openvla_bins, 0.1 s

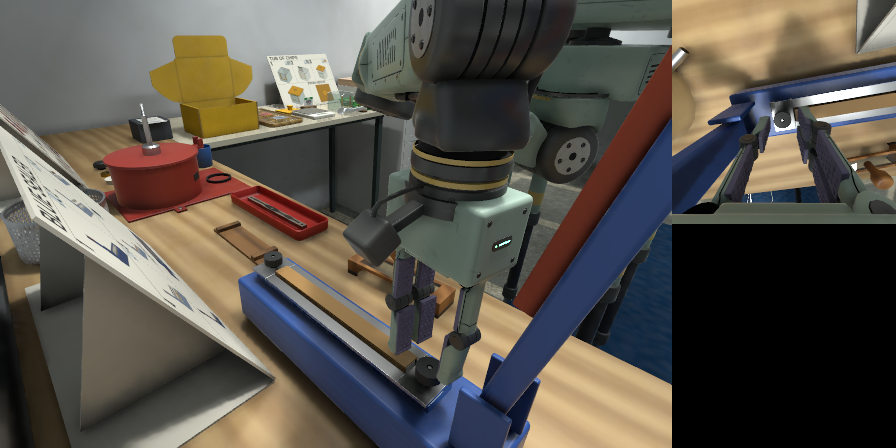R 82 103 317, 0 89 45, -53 -38 76, 34. Base. Camera 1161, 0 -89 -46

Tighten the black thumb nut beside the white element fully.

120 119 133 128 98 115 73 128 128 128
